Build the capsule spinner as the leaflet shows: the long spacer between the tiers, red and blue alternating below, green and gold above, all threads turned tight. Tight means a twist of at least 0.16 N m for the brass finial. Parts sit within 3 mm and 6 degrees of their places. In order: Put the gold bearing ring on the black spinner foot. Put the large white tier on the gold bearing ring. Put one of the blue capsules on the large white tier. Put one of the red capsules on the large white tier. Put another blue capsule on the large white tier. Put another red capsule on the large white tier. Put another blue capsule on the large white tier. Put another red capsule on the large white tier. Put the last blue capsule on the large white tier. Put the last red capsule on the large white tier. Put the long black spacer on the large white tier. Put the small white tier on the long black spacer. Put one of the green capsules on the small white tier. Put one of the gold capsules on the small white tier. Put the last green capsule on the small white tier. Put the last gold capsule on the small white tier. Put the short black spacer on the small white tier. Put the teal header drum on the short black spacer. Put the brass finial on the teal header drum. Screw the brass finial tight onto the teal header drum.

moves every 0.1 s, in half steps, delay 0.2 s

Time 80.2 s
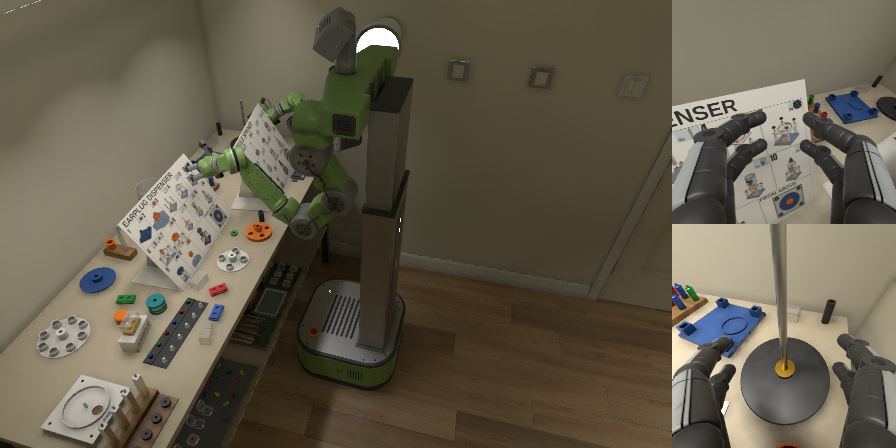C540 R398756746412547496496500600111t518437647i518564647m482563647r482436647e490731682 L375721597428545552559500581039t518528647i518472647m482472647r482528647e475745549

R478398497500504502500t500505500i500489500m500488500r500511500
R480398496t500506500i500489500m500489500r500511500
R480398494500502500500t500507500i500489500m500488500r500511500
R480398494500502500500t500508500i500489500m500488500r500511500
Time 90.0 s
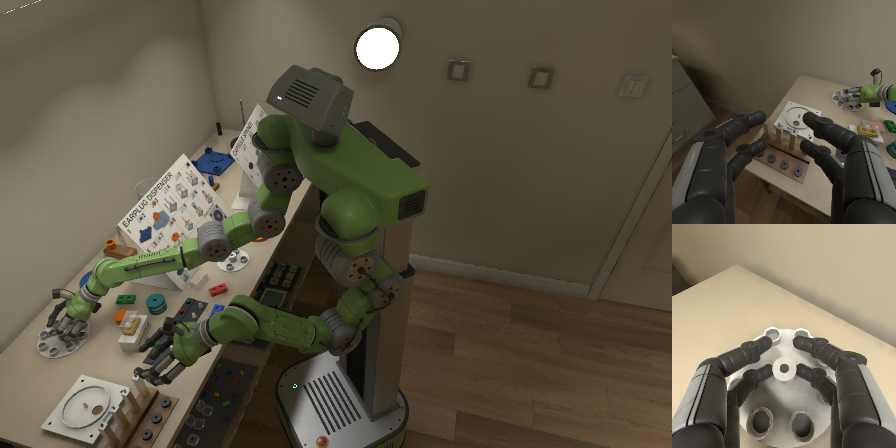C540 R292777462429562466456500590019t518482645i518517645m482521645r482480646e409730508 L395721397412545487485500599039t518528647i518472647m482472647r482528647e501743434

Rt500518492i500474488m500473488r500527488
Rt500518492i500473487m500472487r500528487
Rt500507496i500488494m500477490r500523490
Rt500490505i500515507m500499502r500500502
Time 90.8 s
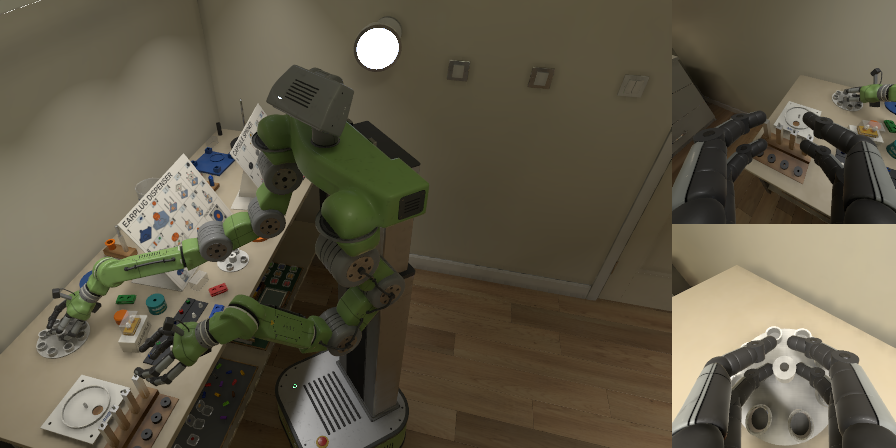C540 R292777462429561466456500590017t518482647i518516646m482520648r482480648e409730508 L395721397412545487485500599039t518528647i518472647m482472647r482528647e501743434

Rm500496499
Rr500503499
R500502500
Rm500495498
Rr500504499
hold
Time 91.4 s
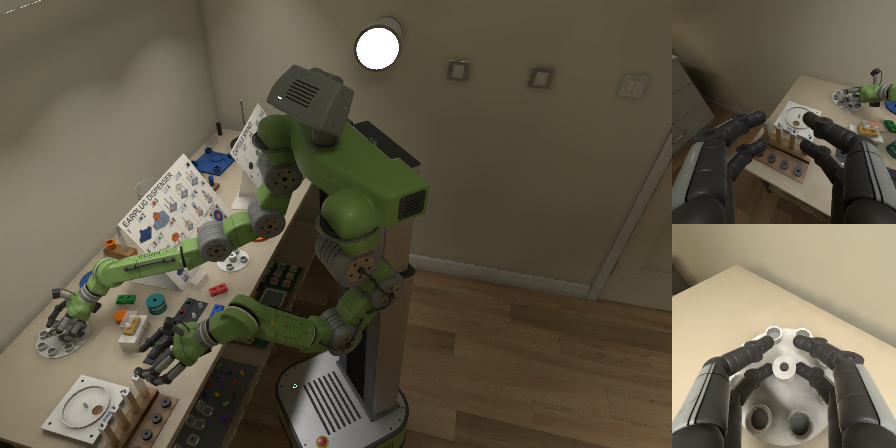C540 R292777462429562466456500590020t518482647i518518646m482520647r482480647e409730508 L395721397412545487485500599039t518528647i518472647m482472647r482528647e501743434

R503498500m500495498r500505498
R503496500
R503492500m500494498
R504480501
R507460501500498500500r500505498
R516440501500490500500r500506498
R527420501500482500500m500493498
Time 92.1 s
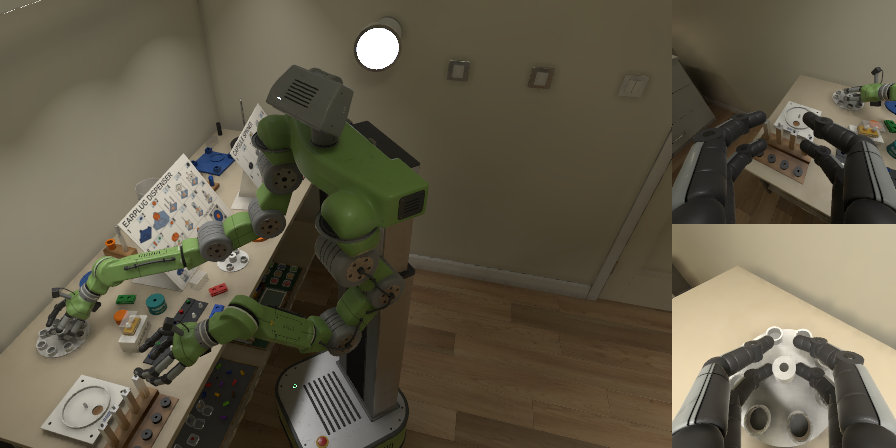C540 R292774462429562465456500590020t518482647i518518646m482520647r482480647e410730508 L395721397412545487485500599039t518528647i518472647m482472647r482528647e501743434

R538408503500474500500
R544400503500470500500r500507498
R544400503500468500500
R543398504499466499500m500493498
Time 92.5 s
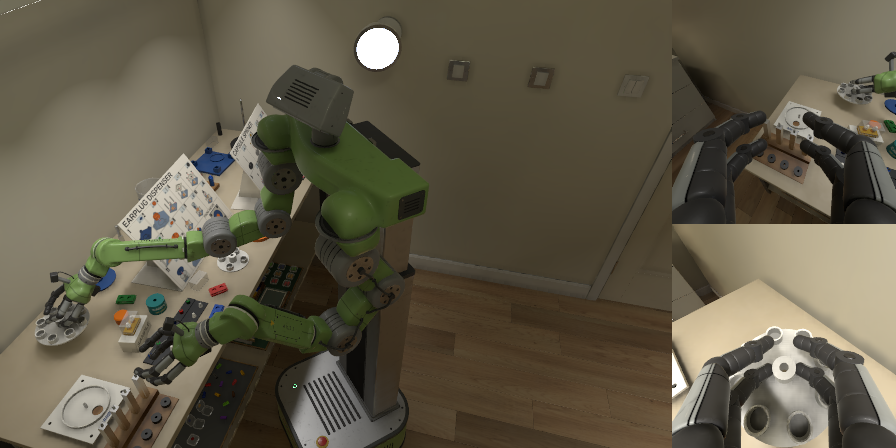C540 R299756462436562455442500582020t518482647i518518646m482519647r482480647e413727512 L395721397412545487485500599039t518528647i518472647m482472647r482528647e501743434

R536400514499464499500
R526404530500464500500m500492498r500508498
R518406545500462500500
R513406553500460500500
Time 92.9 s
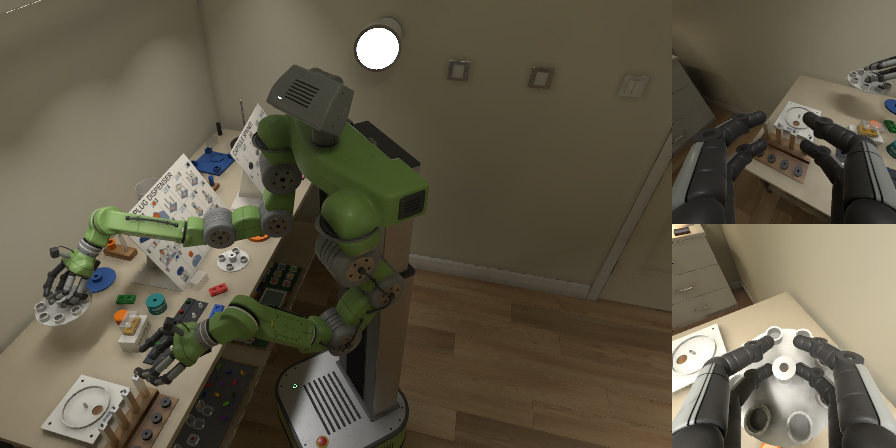C540 R307737465448561441425500566020t518482647i518518646m482519647r482480647e412721516 L395721397412545487485500599039t518528647i518472647m482472647r482528647e501743434

R510406559499458499500r500509498
R509410561500458497500
R509408561501460499500m500492497
R510408559500460500500r500509497e442410536
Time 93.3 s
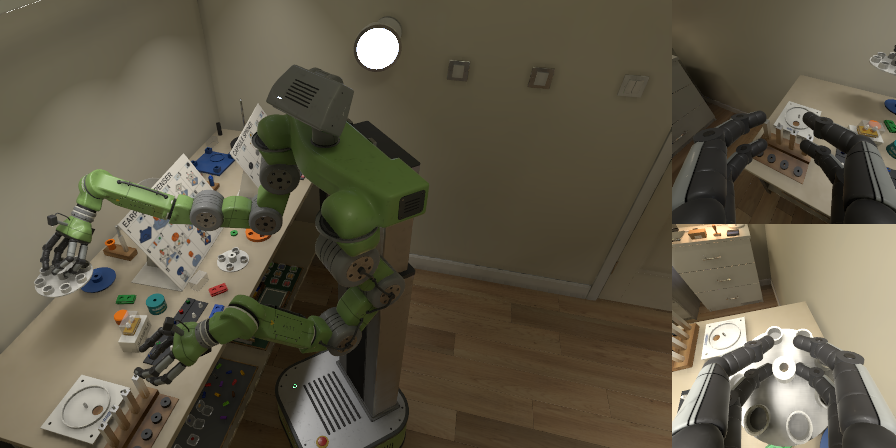C540 R309718476467561428409500542020t518482647i518518646m482519647r482480647e402707523 L395721397412545487485500599039t518528647i518472647m482472647r482528647e501743434

R510406559500460500500m500491497e440406537 Le500498500
R509408558500460500500r500510497e440406537 Le499502499
R510420551500466500500e449416531 Le497504497
R510442536500474500500r500510496e463436522 Le496504499
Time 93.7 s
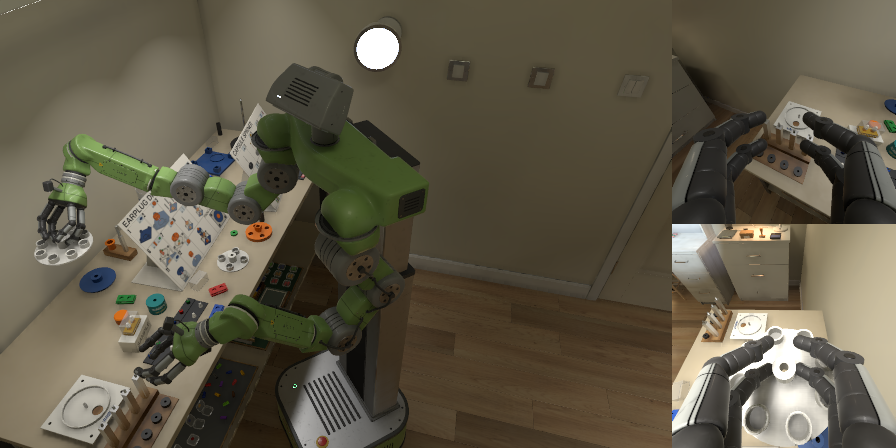C540 R311700488488561422401500515020t518482647i518518646m482519647r482481647e391688531 L395721397412545487485500599039t518528647i518472647m482472647r482528647e501743434

R508464521500484500500e478458512 Le497504497
R504482507e487482505
Rm500490497r500510496
R504496498
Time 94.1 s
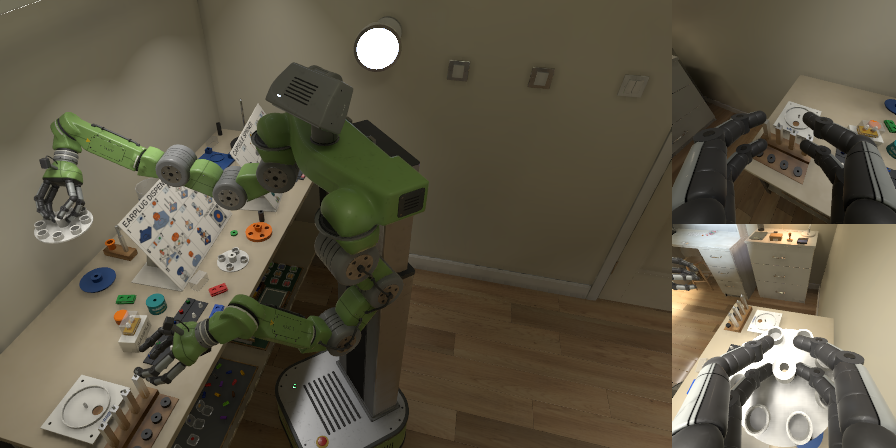C540 R312692493499561421400500502020t518482647i518518646m482519647r482481647e386679534 L395721397412545487485500599039t518528647i518472647m482472647r482528647e501744434

Rr500511496
hold
hold
B499497496
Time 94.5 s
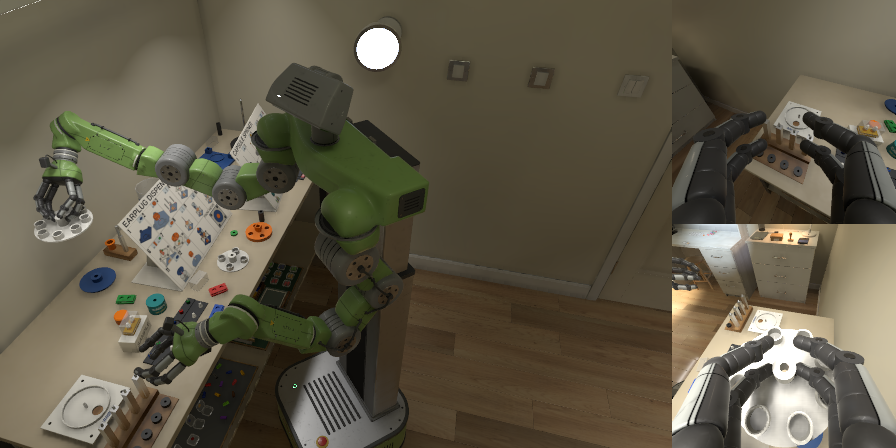C540 R312692493498561421400500502020t518482647i518518646m482519647r482481647e386679534 L395721397412545487485500599039t518528647i518472647m482472647r482528647e501744434

Rm500489497 B495489486
B489477470
B482464455
Rm500489496r500512496 B477454443
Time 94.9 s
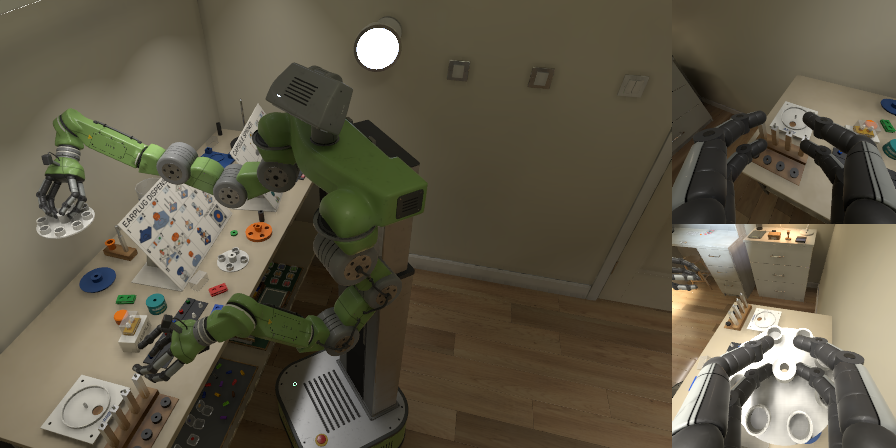C540 R312692503495562422400500506020t518482647i518518646m482519647r482481647e388679544 L392722404411545491489499599039t518528647i518472647m482472647r482528647e499744439

B473448434
B471446430
Rm500489496 B471446430
B474450436
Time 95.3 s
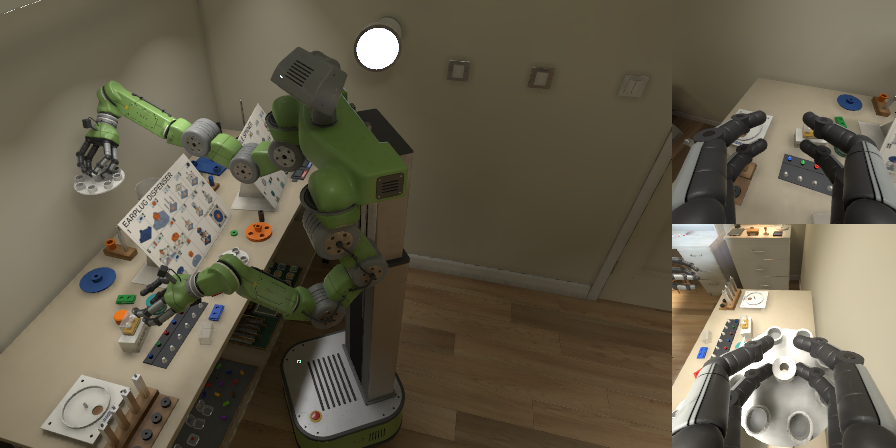C540 R319692563481561423403500524020t518482647i518518646m482519647r482481647e400679586 L379721452411545506507500600039t518528647i518472647m482472647r482528647e490744463

Rm500488496 B478457444
Rr500513496 B483467456
B489478471
B495490486
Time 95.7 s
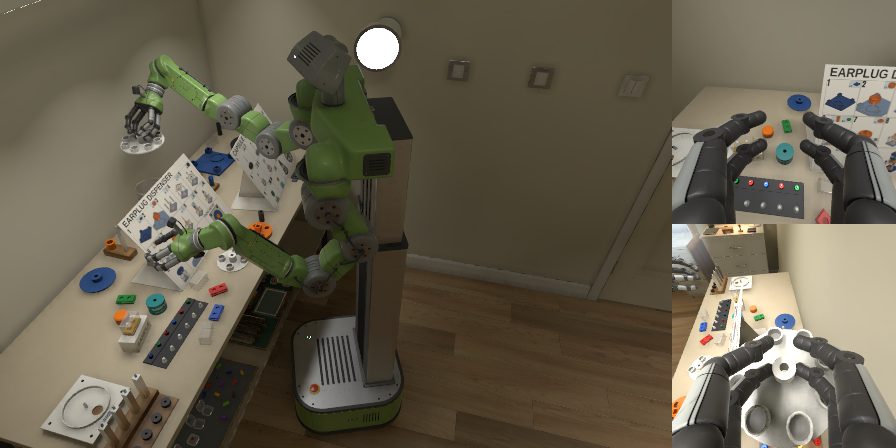C540 R334692613469561427408500540020t518482647i518518646m482519647r482481647e417679622 L375721493413545521523500597039t518528647i518472647m482472647r482528647e486744486

B499492491
B500485483
B499472470
B497460457
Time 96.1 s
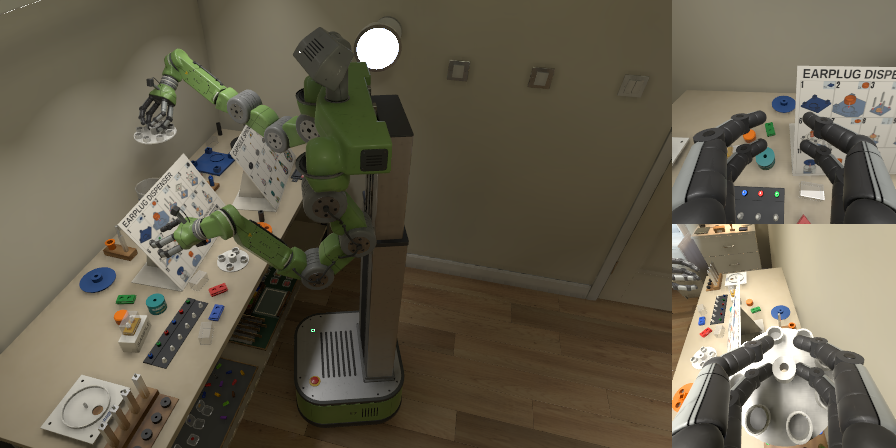C540 R338691622466562429410500544020t518482647i518518646m482519647r482481647e422679631 L373722501414545525528499596039t518528647i518472647m482472647r482528647e485744492

Rr500514496 B495451448
Rm500487496 B495445441
B494443438
B495444439
